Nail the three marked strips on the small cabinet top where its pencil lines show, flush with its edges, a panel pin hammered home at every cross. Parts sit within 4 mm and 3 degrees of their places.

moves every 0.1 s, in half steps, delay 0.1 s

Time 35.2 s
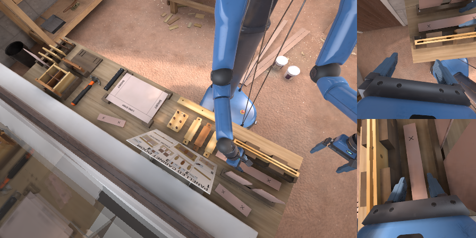C570 R572727264553579469449500414054e540658359 L638677264488596475435511575094e647652353

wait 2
R502520499
R503538500
R501536502
R500526500
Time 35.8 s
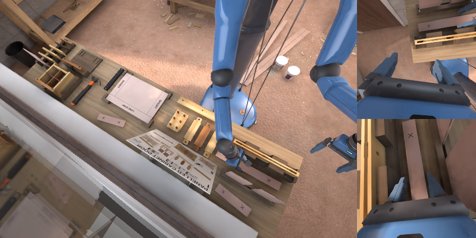C570 R573731264553579469449500414054e540657357 L638677265488596475435511575094e647652353

R500514500
hold
hold
R498500501500500500460
R500500500500500500460
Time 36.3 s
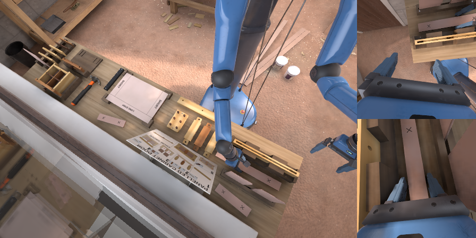C570 R573735264553579469449500414054e540656355 L638677265488596475435511575094e647652353

R500498500500500500460
hold
R500500500500500500460
R500500500500500500490
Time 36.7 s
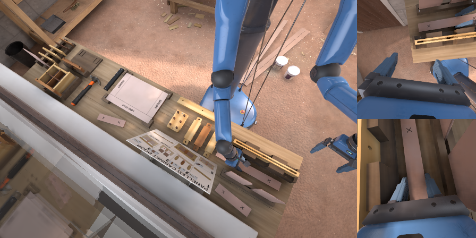C570 R573735264553579469449500414044e540656355 L638677264488596475435511575094e647652353

R500500500500500500490
R500500500500500500490
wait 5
R500480500
R500460500
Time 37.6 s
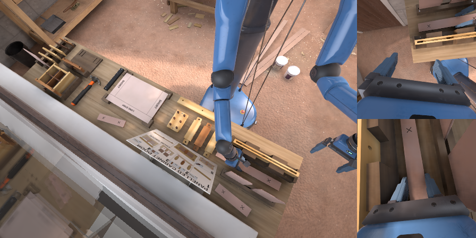C570 R573735264553579469449500414044e540656355 L638677265488596475435511575094e647652353

R502446499
R501440502
R500436500
R500440500
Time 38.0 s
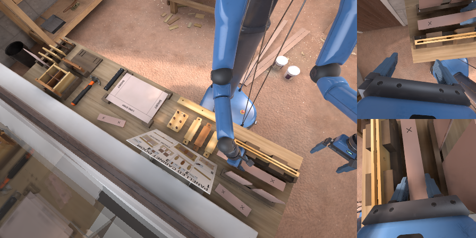C570 R573722264553579469449500414044e540658360 L638677264488596475435511575094e647652353

R500450500
R500464500
R500480500
hold
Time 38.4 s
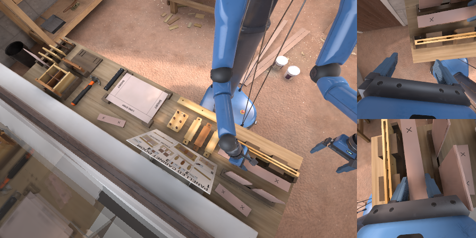C570 R573713264553579469449500414044e540659362 L638677264488596475435511575094e647652353

hold
hold
R517490509500490500500
R533480520500478500500
R545472528500470500500
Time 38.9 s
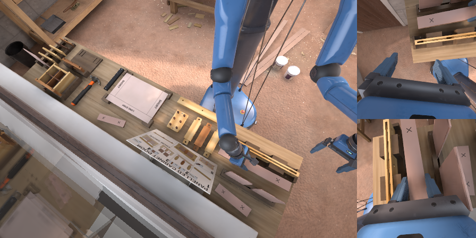C570 R574712264554579470452500412044e540659362 L638677264488596475435511575094e647652353

R553468532500466500500
R557466534500464497500
R556466535500462497500
R553468535500462500500
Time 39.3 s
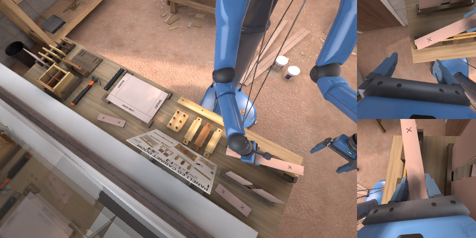C570 R585705271560579485475500403044e543658360 L639677264488596475435511575094e647652353

R550470532500466500500
R541474526502474499500
R530482519502480499500
R515490509
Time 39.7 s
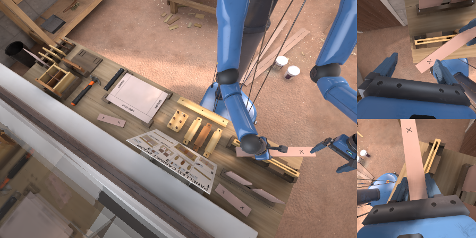C570 R596699278561579501501500400044e546656356 L639677264488596475435511575094e647652353

R502496503499498498500
R498498501
hold
hold
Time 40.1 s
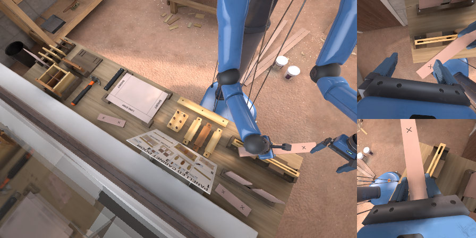C570 R598698279562579503506500400044e547656356 L638677264488596475435511575094e647652353

hold
B500499499
B499495497
B498490494
B496484490
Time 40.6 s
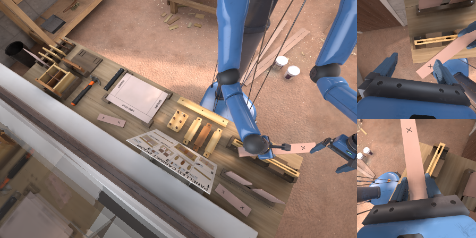C570 R597698279561579503505500400044e546656356 L638677264487596475435511575094e645652353

B495479487
B494475484
B493470481
B492466478
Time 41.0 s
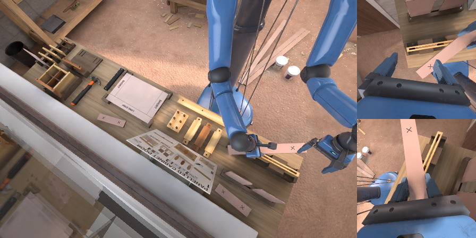C570 R583698281562579501501500400044e535656359 L623677264487596476438511578094e634652352

B491462476
B490459473
B490455471
B489452469
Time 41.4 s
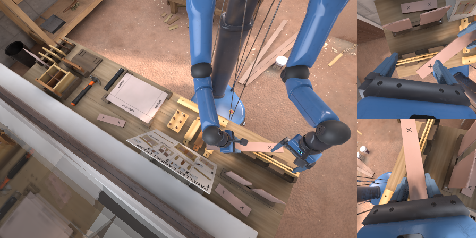C570 R556698285561579496494500400044e513656367 L594677266485596477444511582094e612652353

B488449467
B487448466
B486446465
B486445464
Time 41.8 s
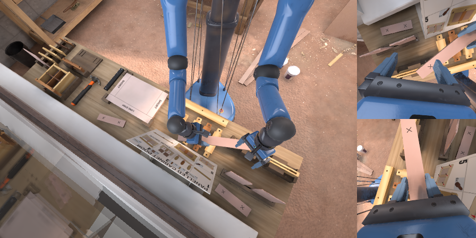C570 R519698294561579490483500401044e486656380 L556677271483596478453511587094e583652355

B486444464
B486444464
B486444463
B487445464
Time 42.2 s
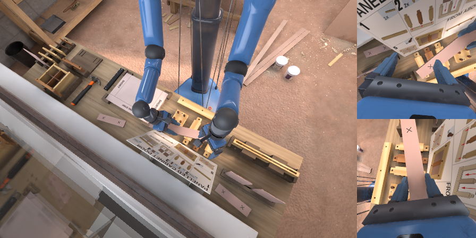C570 R481698309559579483472500404044e457656398 L514677281480596481463511592094e551652362

B487447465
B487448466
B488450468
B489453470
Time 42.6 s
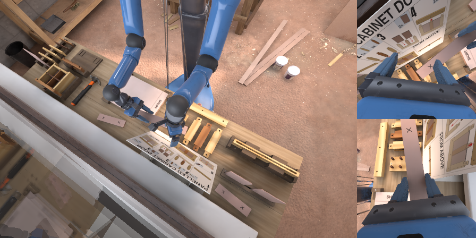C570 R445698327557579477462500408044e432656418 L475677296478596483473511596094e520652372

B489456471
B490459473
B491463476
B492467479
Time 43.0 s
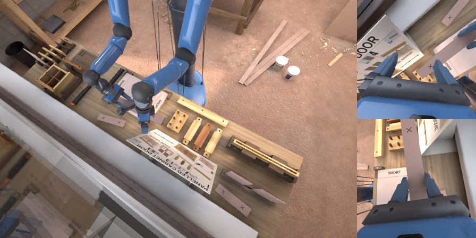C570 R417698345555579471454500411044e412656436 L444677311477596485482511598094e496652383

B494471481
B495476484
B496481487
B497485491
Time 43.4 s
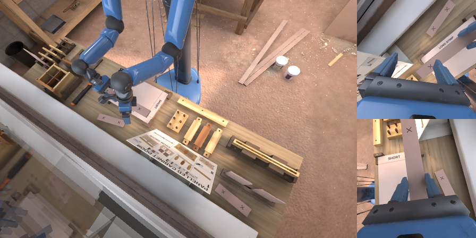C570 R400698358553579468448500414044e400656450 L425677323476596486488511599094e481652391

B498490494
hold
hold
hold
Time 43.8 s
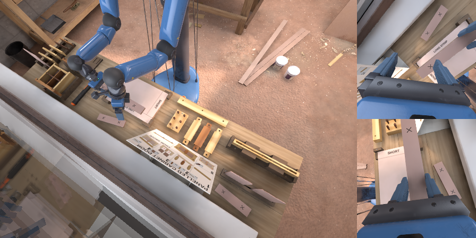C570 R394698363552579467447500415044e396656454 L418677327476596487490511599094e476652394

hold
hold
hold
R501516504
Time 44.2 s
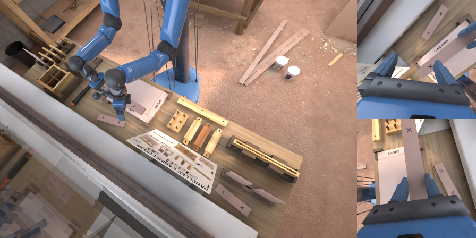C570 R395698362552579467447500415044e397656454 L419677326475596487490511599094e477652394

R507538505
R509558505
R512570506500498500500
R512572506
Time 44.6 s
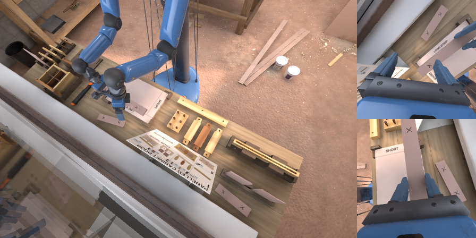C570 R395706363552579467447500415044e397656455 L419677327476596487490511599094e476652394

R509566505
R505552506
R502534503
R501514502
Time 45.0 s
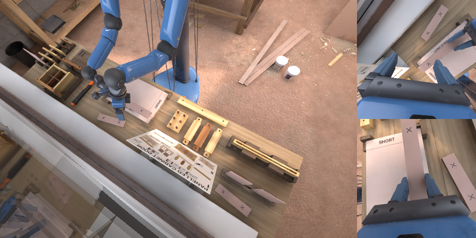C570 R398721364553579468448500415044e397656454 L419677327476596487490511599094e476652394

hold
hold
hold
hold
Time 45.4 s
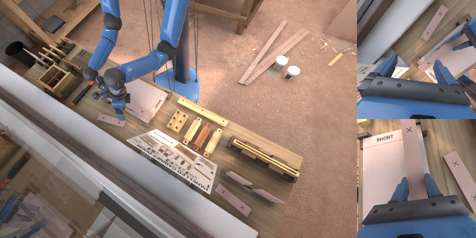C570 R398723364553579468448500415044e397656454 L419677327476596487490511599094e476652394

hold
hold
hold
R502498499
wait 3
R495504494501498502500
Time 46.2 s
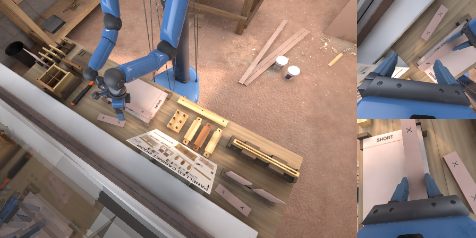C570 R398723364553579468448500415044e397656454 L419677327476596487490511599094e476652394

R489512486501498504500
R488512484
R490510487501500502500
R492510493501500502500
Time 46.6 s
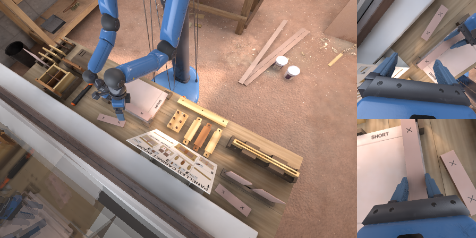C570 R396725361551580469448500414044e396654450 L419677327476596487490511599094e476652394

R498510497
R504510499
R508506497
R503506498499500498500
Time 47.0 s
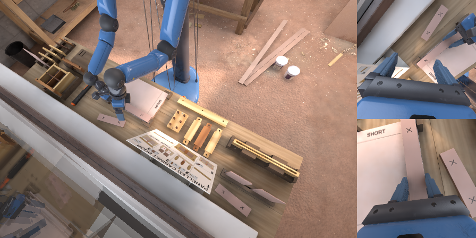C570 R396728360551581469448500414044e395652447 L419677327476596487490511599094e476652394

R502506499498500497500
R500508497498500497500
R499506498498500497500
R499504498
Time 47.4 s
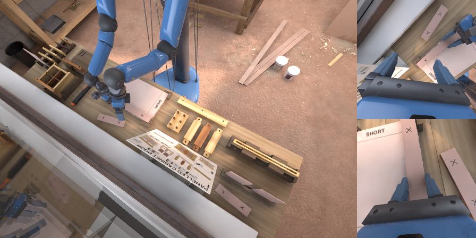C570 R396730360552579468449500414044e394652446 L419677327476596487490511599094e476652394

R499504498500500500516
hold
hold
hold
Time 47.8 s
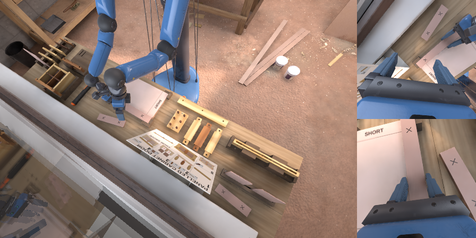C570 R395730359552579468448500414055e393651445 L419677327476596487490511599094e476652394

hold
hold
R498476501499502498500 L475500507503506510496
R494450505499508498500 L446500515506514521488
R482436516497520500500 L424500519507520528500
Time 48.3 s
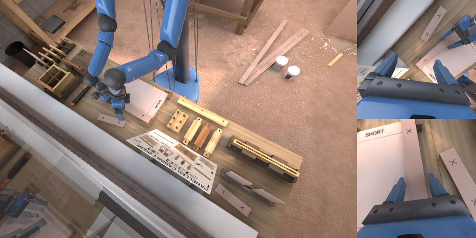C570 R395728359553578467448500415060e394652446 L417677327472595488492510599094e476652394

R471430528495532497500 L410500525509524534480
R462426535493542495500 L401498529511528537500
R454424539492548496500 L394498530511530540486
R452424540492550496500 L395498529511528540500
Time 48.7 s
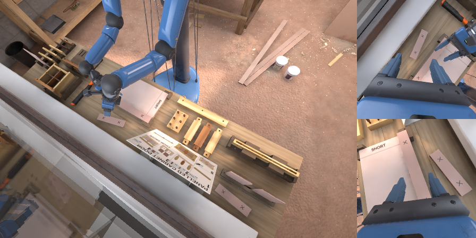C570 R389713364545576454430498429060e399660463 L397677332449586502508503600074e473650392

R451424541492550496500 L401496527510526538497
R451422541492552496500 L420496522507522532500
R449422542491552495500 L444498516506516523500
R449424542491550495500 L470498511503508513500
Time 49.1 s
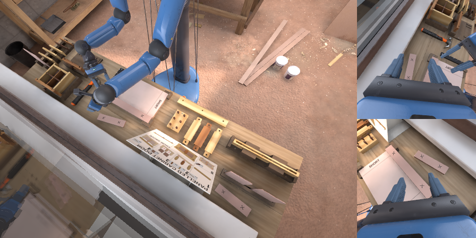C570 R378696374525572435408496460060e406664479 L376677338430569520528500596064e468645388

R448422544492550496500
R451424544492550496500 L500498500501500502500
R452428543492548496500
R460440534493540498500
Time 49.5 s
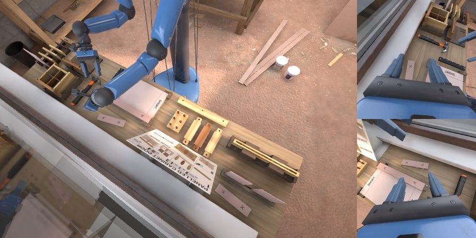C570 R367679383500567426400498498060e412664488 L372677340427564524531500595064e466643387

R471458525496528498500
R483478514499516498500
hold
hold
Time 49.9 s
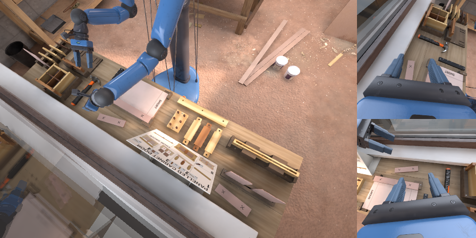C570 R361669389485565425402501521060e414664491 L372677339427564524531500595064e466643387

hold
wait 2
L501502502
R501510502e501510502 L500510500e500510500
R501524502e501524502 L500522500e500524500
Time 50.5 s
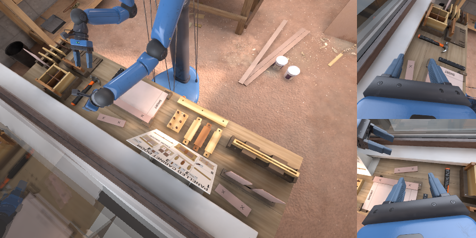C570 R360669389484565425402501521060e414664491 L372677339427564524531500595064e466643387

R500536500e501536502 L500534500e500536500
R499544498e502540503 L500546500e500540500
R500548500e504540505 L500550500e500540500
R500542500e502540503 L500542500e500540500
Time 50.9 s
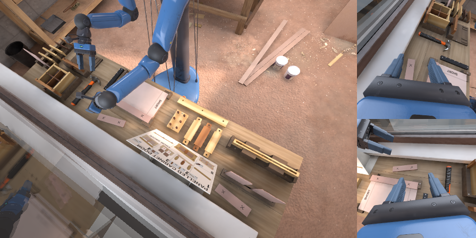C570 R361677389484565425402501521060e414671491 L372685339427564524531500595064e466650387

R500536500e500540500 L500536500e500540500
R500536500e500540500 L500536500e500540500
R500538500e501540502 L500538500e500540500
R500540500e501540502 L500540500e500540500
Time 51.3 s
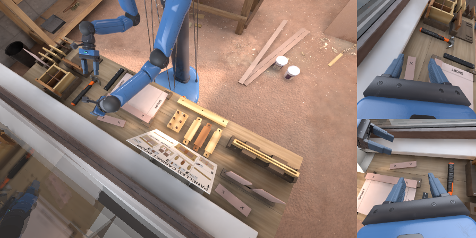C570 R361686389484565425402501521060e414680491 L372694339427564524531500595064e466659387

R500538500e501540502 L500540500e500540500
R500538500e501540502 L500538500e500540500
R500538500e501540502 L500538500e500540500
R501538502e501540502 L501538502e500540500
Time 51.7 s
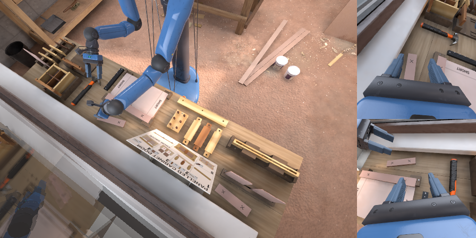C570 R360695389484565425402501521060e414689491 L372703339427564524531500595064e466668387

R501532502e500540500 L501532502e500540500
R500522500e496536495 L500522500e500536500
Re498520497
L500500500
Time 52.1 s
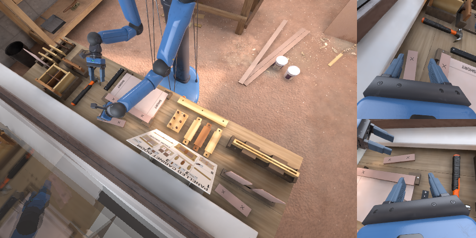C570 R361702389484564425402501521060e414698491 L372711339427564524531500595064e466677387

hold
hold
hold
L502516496
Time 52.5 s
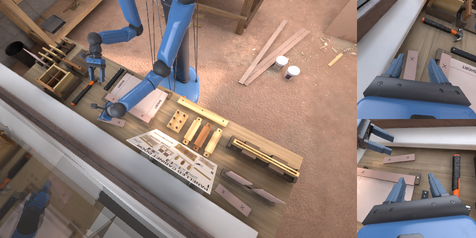C570 R361702389484565425402501521060e414698491 L372710339427564524531500595064e466677387

L504532492
L504542489
L504546489500498500500
L502540493
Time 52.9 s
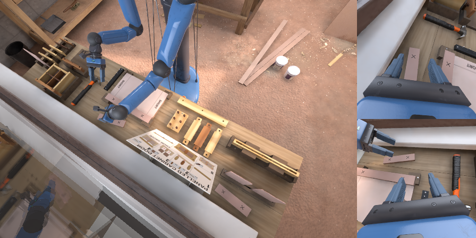C570 R361703389484565425402501521060e414698491 L373717338427564524531500595064e466676386

L500528497
L500514500
L500504500
hold
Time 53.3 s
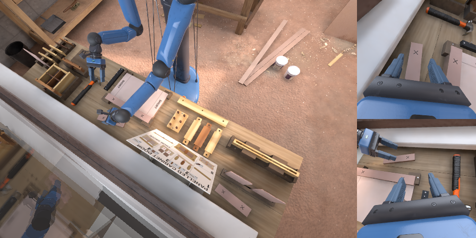C570 R361703389484565425402501521060e414698491 L373723337427564523530500595064e466676385

hold
hold
L500516500
L499534498499500498500
L499542498
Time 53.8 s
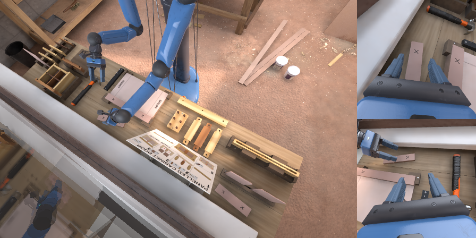C570 R361703389484565425402501521060e414698491 L373726337427564523530500595064e466675385

L500540500
L500530500
L500520500
hold
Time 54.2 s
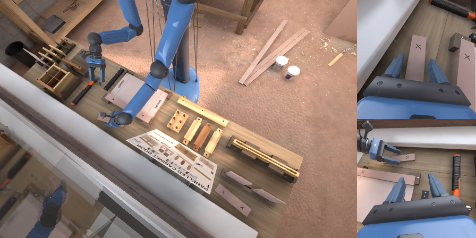C570 R361703389484565425402501521060e414698491 L373734336427565523530500595064e464673383

L500502500
L500500500500500500460
L500500500500500500460
L500498500500500500460
hold
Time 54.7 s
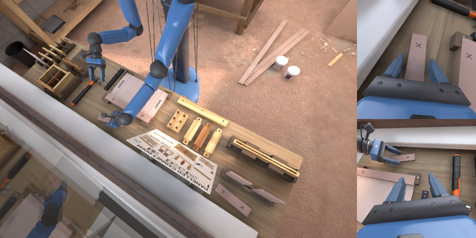C570 R361703389484565425402501521060e414698491 L373735337427565523530500595064e464672382

hold
L500500500500500500460
L500500500500500500490
L500500500500500500490
L500500500498500501490
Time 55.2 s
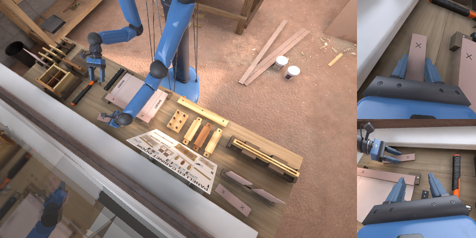C570 R361703389484565425402501521060e414698491 L373734336427565523530500595044e463672382

hold
L500500500500500500500
hold
hold
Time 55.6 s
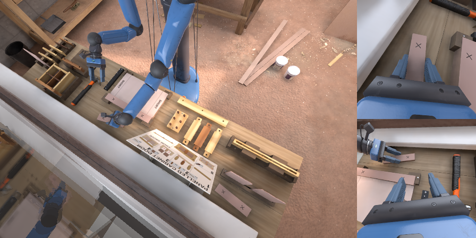C570 R361703389484565425402501521060e414698491 L373734336427565523530500595044e464672382

hold
hold
L503478500
L507456499500498500500
L523446497500494500500
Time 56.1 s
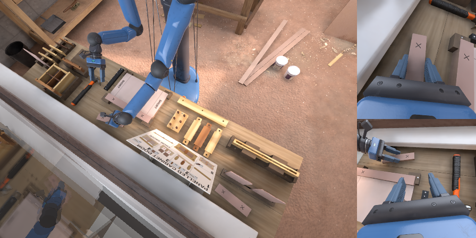C570 R360703389484565425402501521060e414698491 L373731336427565523530500595044e464673383

L545444495500488500500
L568458493500480500500
L585474489502476499500
L593482488502474499500
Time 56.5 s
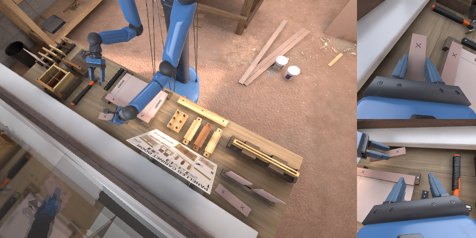C570 R361703389485565425402501521060e414698491 L385721335426565514518500598044e474683391

L597486488500472497500
L597490488500472497500
L599490486500472497500
L599488486500472497500
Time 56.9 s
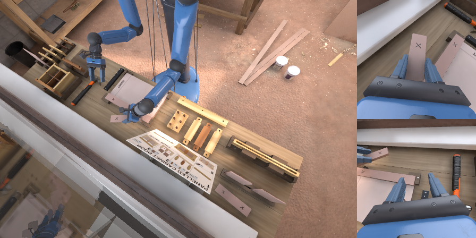C570 R361703389484565425402501521060e414698491 L407718332426567498497500600044e487691401

L599488486499472498500
L591490487499474498500
L585492489500476497500
L568492490500482497500
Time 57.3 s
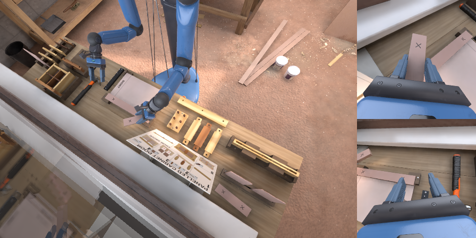C570 R361703389484565425402501521060e414698491 L428715329429568482476500597044e496696411

L545496493500488497500
L522498496500494500500
L506500498500498500500
hold
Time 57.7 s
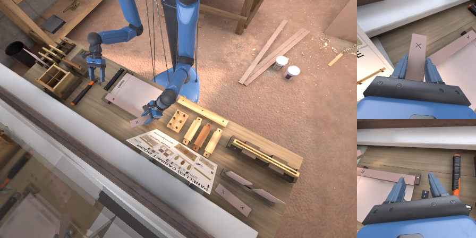C570 R361703389484565425402501521060e414698491 L437715328431569477469500595044e499697415

hold
hold
B498497500
B495489500
B491481501
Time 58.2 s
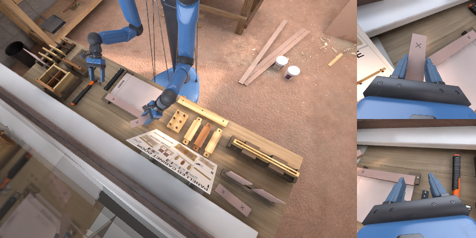C570 R360703389484565425402500521060e413698491 L436715328431569477468500595044e498697415

B487474501
B483467500
B481462500
B480459501
